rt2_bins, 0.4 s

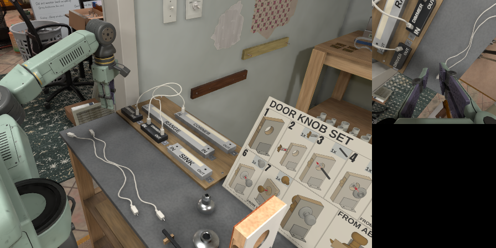R 592 431 148, 0 0 -100, -84 -54 0, 24. Base. Camera 220 -404 659, 55 62 -56, 77 -64 4

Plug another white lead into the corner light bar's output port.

0 102 149 105 155 144 81 204 128 128 128
